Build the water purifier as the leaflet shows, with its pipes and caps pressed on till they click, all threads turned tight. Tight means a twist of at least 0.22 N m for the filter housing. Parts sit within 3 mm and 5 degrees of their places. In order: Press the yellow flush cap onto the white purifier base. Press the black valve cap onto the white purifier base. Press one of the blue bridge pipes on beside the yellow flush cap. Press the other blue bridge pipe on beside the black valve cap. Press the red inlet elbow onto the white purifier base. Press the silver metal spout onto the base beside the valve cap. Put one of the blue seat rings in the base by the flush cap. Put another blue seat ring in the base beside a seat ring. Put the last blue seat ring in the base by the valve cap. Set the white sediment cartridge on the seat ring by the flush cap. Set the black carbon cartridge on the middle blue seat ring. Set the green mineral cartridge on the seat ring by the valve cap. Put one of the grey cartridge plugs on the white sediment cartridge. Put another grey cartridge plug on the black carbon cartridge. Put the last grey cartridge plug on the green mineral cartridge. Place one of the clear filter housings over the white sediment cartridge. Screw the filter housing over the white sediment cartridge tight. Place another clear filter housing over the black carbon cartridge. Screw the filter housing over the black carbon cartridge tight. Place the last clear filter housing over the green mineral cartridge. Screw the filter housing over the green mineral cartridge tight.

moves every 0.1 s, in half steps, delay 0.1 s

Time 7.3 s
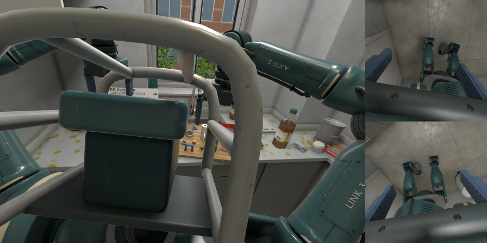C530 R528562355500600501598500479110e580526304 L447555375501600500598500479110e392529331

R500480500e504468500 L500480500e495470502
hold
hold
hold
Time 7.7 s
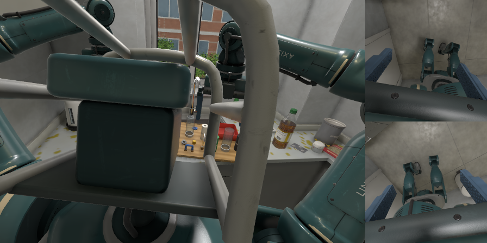C530 R528560355500600501598500479110e580522304 L447553375501600500598500479110e391526331

hold
hold
hold
L496498500500498500500
L490498501502496501500
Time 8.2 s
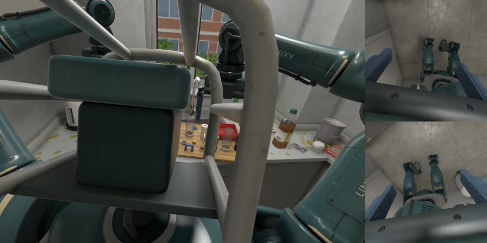C530 R528560355500600501598500479110e580522304 L447553375500600500598500480110e391526331

L480498503503492499500
L471496502503486499500e486502480
L460496502504482500500e481502473
L452496503505480498500e478504469
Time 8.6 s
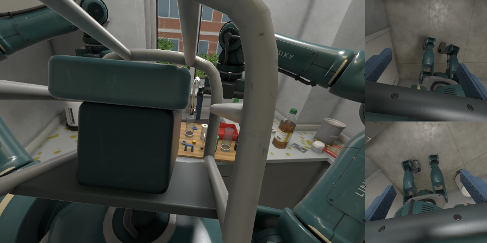C530 R528560355500600501598500479110e580522304 L439552376500600503600500490110e388526328

L444496501505476498500e473508466
L438498499505472498500e470512464
L430500497506470497500e465516460
L424504496506466497500e461520455
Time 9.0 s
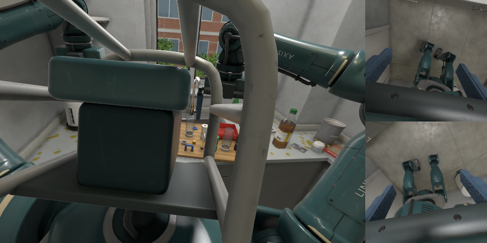C530 R528560355500600501598500479110e580523304 L428552376502600507600498508110e381529320

L419508493506464494500e461524455
L419514489504464493500e458530456
L417522488502464492500e458538456
L418530486501464489500e457544457
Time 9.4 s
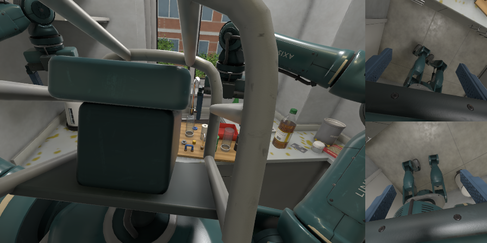C530 R528560355500600501598500479110e580522304 L410555374505599512594492534110e372535310

L421538485498466487500e458550460
L428544485496466486500e460554466
L436552487496468486500e461560471
L444560489494470485500e464564478
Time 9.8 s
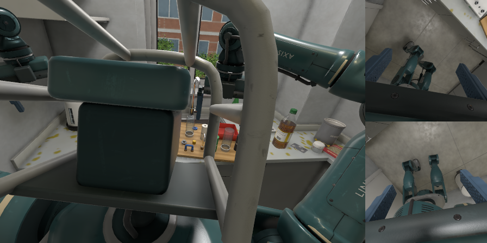C530 R528560355500600501598500479110e580522304 L393566370513598512579482559110e364548303

L457566491492474486500
L468570496490478485500e471568495
L484570500491482488500e475568504
L495572504491484488500e479568513
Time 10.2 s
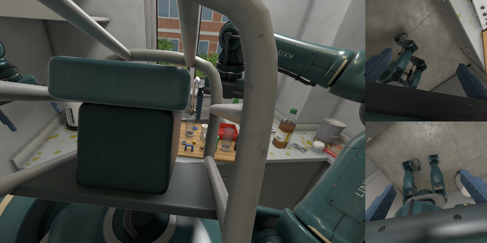C530 R528560355500600501598500479110e580522304 L387579369522597509567478571110e357562301

L507570508490488490500e484564521
L518566513489492491500e488560530
L528562516490494494500e492558539
L536554518490498497500e495550541
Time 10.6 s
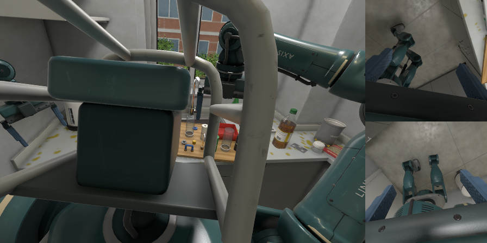C530 R528560355500600501598500479110e580522304 L390593372528596504560479577110e354575307

L542548519491500500500e499538546
L545542518492502502500e502530549
L547534518494504506500e505524549
L547528515496504507500e507516548
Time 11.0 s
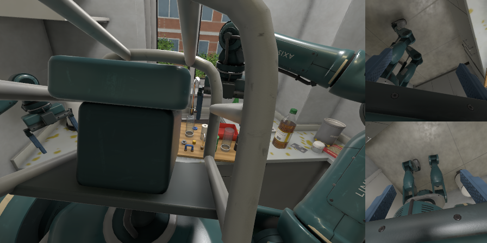C530 R528560355500600501598500479110e580522304 L400603376526596497562485577110e355582317

L547524515497504510500
L542518515499504511500
Re502500501 L539512513500504512500e511496541
L534510510502502513500e513488535
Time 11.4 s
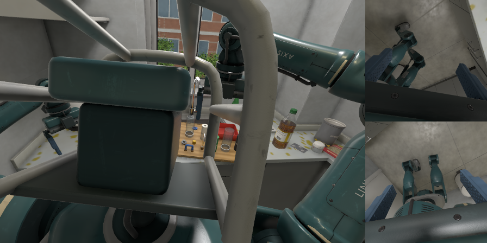C530 R528560355500600501598500479110e580523304 L408607379520598495564491576110e357584326

L534506510505502516500e514484533
L529506510503502515500e516482532
L521504507502502513500e513482526
L518500505505502512500e512484523
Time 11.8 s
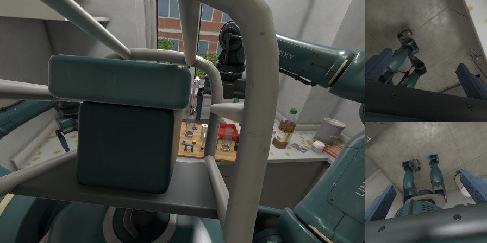C530 R528560355500600501598500479110e580523304 L414608381508600497566497575110e360580333

L514500503505502512500e509484517
L511500504504500509500e508486514
L507500504502500508500e506488510
L505500503502500505500
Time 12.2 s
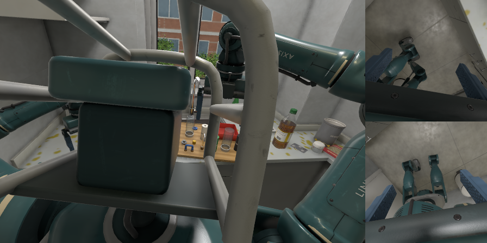C530 R528560355500600501598500479110e580523304 L416608382502600499567499575110e362577336

L503500502502500504500
L502498501501500503500
hold
hold
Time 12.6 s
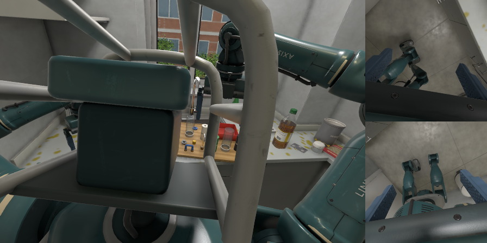C530 R528560355500600501598500479110e580523304 L417608382500600500567500574110e362577337

hold
B502499500
B508495499
L502502501 B517490499
B526484498
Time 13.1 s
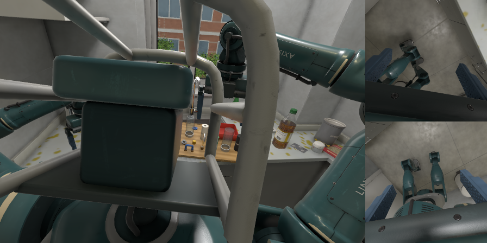C530 R531560357500600501598500479110e583523307 L419608385500600500567500574110e365577340

B534479497
B542474496
B548471496
B553467496
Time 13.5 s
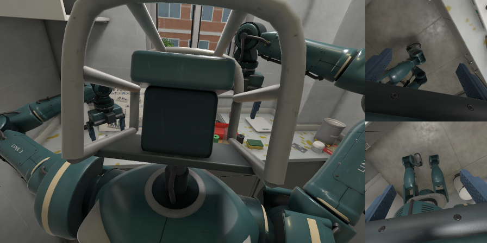C530 R545560371500600501597500478110e597523320 L434608400500600500568500574110e379577356

B557465496
B559464496
B560463495
B558464495
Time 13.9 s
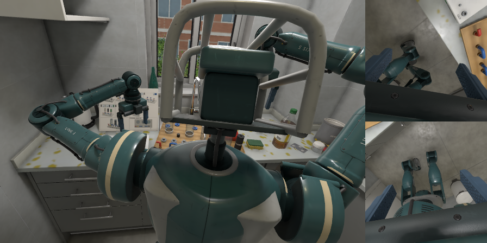C530 R569560394500600501597500476110e617523339 L459608424500600500569500573110e400577378

B556465495
B552468496
B548470496
B542474497
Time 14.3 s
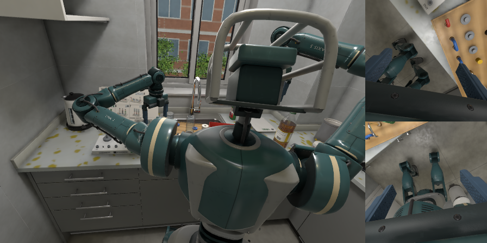C530 R587560410500600501597500475110e637523357 L476608441500600500569500572110e420577398

B536478497
B528483498
B518489499
B509494499
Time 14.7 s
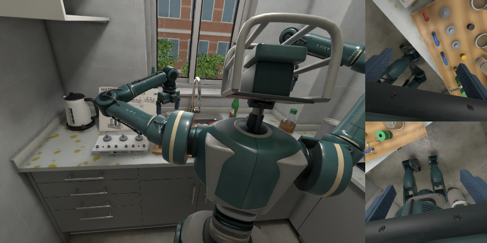C530 R598560420500600501597500475110e647523366 L488608452500600500570501571110e431577409

hold
hold
hold
hold
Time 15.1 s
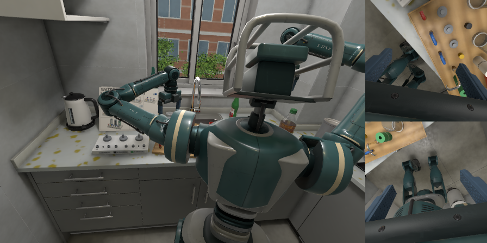C530 R598560419500600501597500474110e648523367 L488608452500600500570500571110e431577410

hold
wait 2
R519500488500508500500 L510502506499492497460
R539500472500518500500 L523506513501484494460
R558500459500526500500 L536520518500478491460
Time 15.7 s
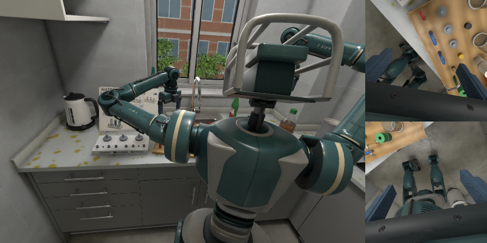C530 R600560418500600501596500471110e651523363 L489609453501600500567499574102e432576411

R566500452500530500500e555528455 L542534519500474488460
R569498452500532500500 L544542523500470488460
R570498450500532500500e555538455 L544544523498470487460
R571500448498532499500e551544458 L546546524498470487500
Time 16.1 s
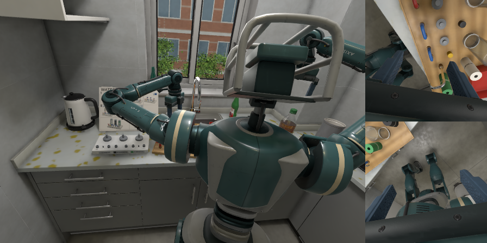C530 R614560408500600501587501451110e663530353 L498616458509600500551495586066e435577415

R569500452498530499500 L548550525498468487500
R558500459500526500500 L551554527496466486500
R541500468500520500500 L551556527494466485500
R522500482 L551558527494466485500
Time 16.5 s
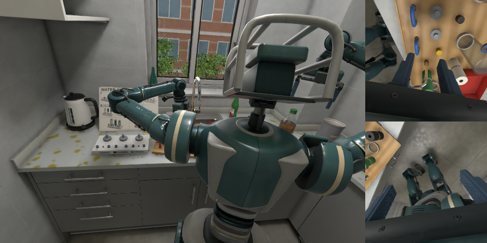C530 R628560398499600501574501433110e671538345 L510628464519598500525495597040e439579421

L551560527494466485500
L550568529493466484500e524516527
L547572527494468485500e523514524
L538568519495476488500
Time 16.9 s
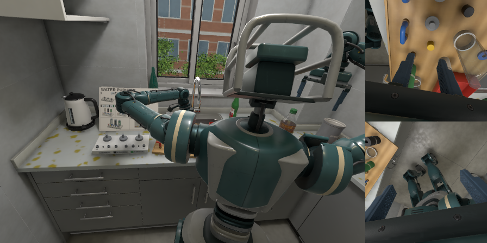C530 R629560397500600501573501432110e671539345 L520642470529596502501498600040e444582427

L524556511497486494500
L510532506499492497500
R500500500
L500500500
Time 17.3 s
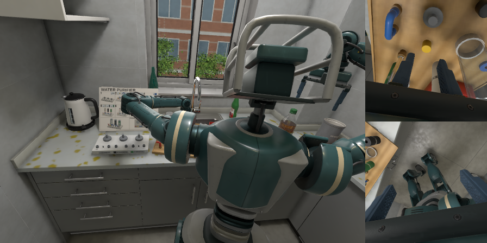C530 R629560397500600501573501432110e671539345 L523650472531595502493500600040e446585429

hold
L500504500
L504518500
L509536500
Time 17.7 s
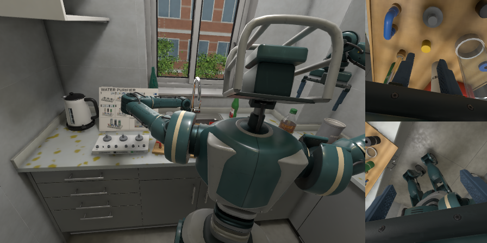C530 R629560397500600501573501432110e671539345 L523651472531595503493499600040e446586429

L513548501
L516552500
L518552501
L515546502
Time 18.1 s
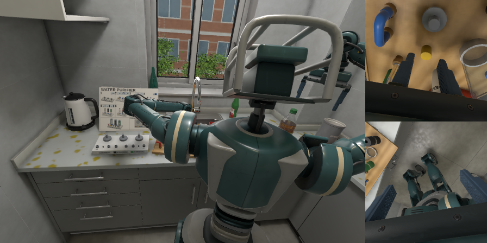C530 R629560397500600501573501432110e671539345 L526661472531595502493500600040e449590432

L512534500
L507524499
L504512500
hold
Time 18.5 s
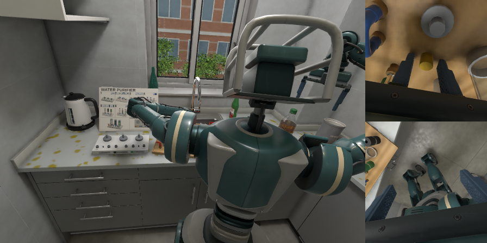C530 R629560397500600501573501432110e671539345 L529668472531595503493500600040e452592433

hold
L500498500501500498460
hold
L500500500
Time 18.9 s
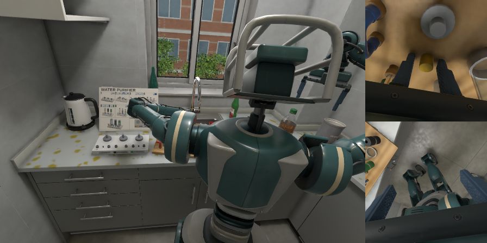C530 R629560397500600501573501432110e671539345 L529668472532595503493499600029e451592433

hold
hold
hold
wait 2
L497478498
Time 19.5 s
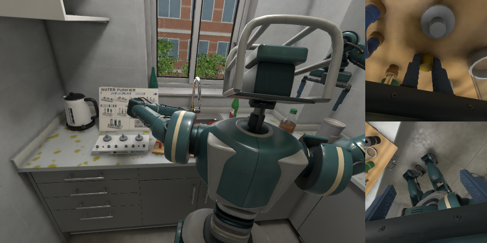C530 R629560397500600501573501432110e671539345 L529668472532595503493499600020e451592433

L488454493e485478489
L469434482e466466474
L446430469
L424442459
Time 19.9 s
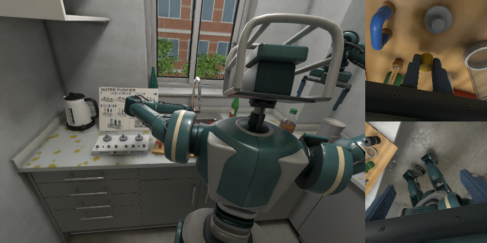C530 R629560397500600501573501432110e671539345 L524657469532595503493499600020e444587427

L411458454
L405476453
L403484456
L399492459
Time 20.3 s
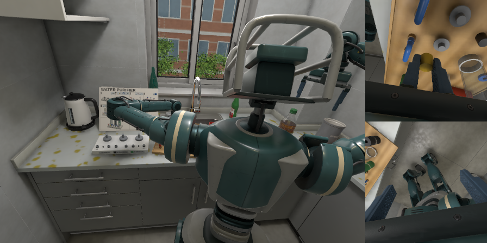C530 R629560397500600501573501432110e671539345 L506649460532595503493499600020e430586408

L398496461
L397498462
L395498466
L392500471
